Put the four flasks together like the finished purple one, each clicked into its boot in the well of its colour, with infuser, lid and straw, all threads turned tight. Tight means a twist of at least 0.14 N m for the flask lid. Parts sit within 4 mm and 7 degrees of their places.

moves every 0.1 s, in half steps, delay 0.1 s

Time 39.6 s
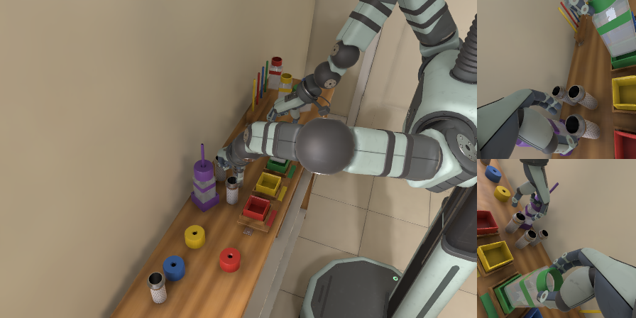C543 R532678472500600502401500512035t513514605i520561605m504562605r492536547e591571485 L497690438500600500547500412048t512491604i520430606m505430605r492466556e533601364

R502506500 L504520502500500502500t500493500r500500499
R502510500 L504524502t500499500i500501500m500501500r500501500
R502514502 L502522500t500497500i500502500m500502500r500501500
R504524502 L502518500t500501500i500501500m500501500
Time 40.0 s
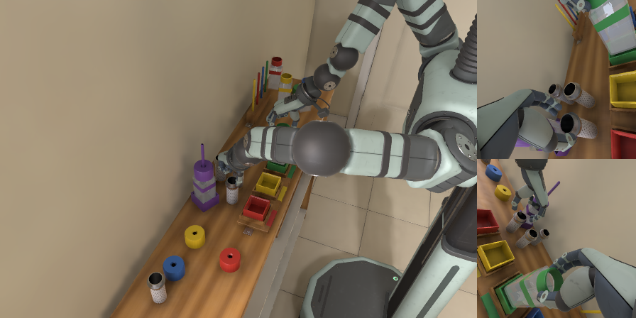C543 R531680472500600502401500512035t513514605i520561605m504562605r492536547e589572485 L497695438500600500547500412042t513488605i520432606m505433605r492467556e531604365

R504532500e470528508 L502512500t500501500
R502532500e468530516 L504506502r500499500
R502526500e474526516 Lm500499500
R504520500e482520508
